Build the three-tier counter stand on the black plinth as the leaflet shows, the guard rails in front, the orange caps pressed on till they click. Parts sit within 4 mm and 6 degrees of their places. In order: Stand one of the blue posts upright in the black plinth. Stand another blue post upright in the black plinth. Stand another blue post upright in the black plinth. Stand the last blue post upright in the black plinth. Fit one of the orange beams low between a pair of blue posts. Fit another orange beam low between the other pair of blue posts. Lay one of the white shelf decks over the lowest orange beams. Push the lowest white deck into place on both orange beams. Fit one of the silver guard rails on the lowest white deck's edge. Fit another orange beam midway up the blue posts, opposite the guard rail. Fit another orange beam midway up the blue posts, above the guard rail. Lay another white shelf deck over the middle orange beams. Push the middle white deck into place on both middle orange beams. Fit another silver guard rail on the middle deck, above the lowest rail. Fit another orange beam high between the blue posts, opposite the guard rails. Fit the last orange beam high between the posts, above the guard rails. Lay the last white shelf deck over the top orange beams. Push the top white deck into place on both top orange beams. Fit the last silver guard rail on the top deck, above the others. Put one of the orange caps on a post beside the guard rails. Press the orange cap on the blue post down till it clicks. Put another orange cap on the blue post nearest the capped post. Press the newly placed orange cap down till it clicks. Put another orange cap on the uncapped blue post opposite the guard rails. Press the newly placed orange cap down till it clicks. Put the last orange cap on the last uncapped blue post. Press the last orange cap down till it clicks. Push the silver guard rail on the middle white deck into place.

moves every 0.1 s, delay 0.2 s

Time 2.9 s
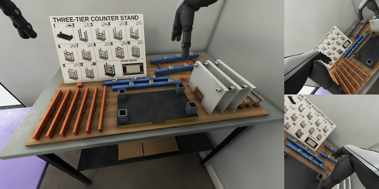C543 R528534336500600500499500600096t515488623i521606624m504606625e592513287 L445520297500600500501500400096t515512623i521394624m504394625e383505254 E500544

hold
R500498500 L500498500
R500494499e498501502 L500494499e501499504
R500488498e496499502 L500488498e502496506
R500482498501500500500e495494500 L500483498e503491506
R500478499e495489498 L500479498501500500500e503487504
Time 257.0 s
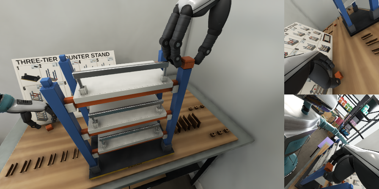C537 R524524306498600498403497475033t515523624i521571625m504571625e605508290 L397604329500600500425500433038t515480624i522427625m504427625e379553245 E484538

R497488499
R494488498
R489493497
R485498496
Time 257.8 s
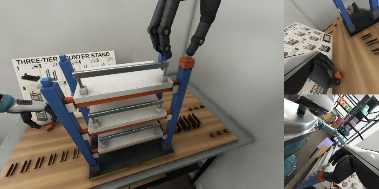C537 R518520305498600498403498475034t515523624i521571625m504571625e600504291 L397604329500600500425500433038t515480624i522427625m504427625e379553245 E484538

R500508500t500500501
R500510501t500499501
hold
hold
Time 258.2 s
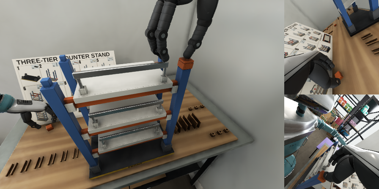C537 R517521304498600498403498475032t515524624i521571625m504571625e600504291 L397604329500600500425500433038t515480624i522427625m504427625e379553245 E484538

R501505502t500497501
R501501501
R500496501t500497501
R500492500
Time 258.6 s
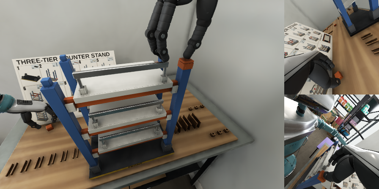C537 R517521304499600498403498475033t515523624i521571625m504571625e600504291 L397604329500600500425500433038t515480624i522427625m504427625e379553245 E484538

R500492500
Rt500501500
hold
hold
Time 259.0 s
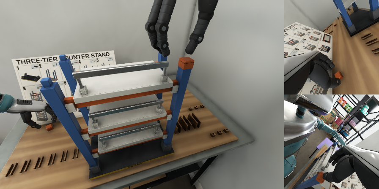C537 R517518304498600498403498475035t515521625i521571625m504571625e599503291 L397604329500600500425500433038t515480624i522427625m504427625e379553245 E484538

R501494500t500499499i500502500m500502500
R500488501
R500487508500500502500t500499500
R500490518500501503500
R499494534500503504500
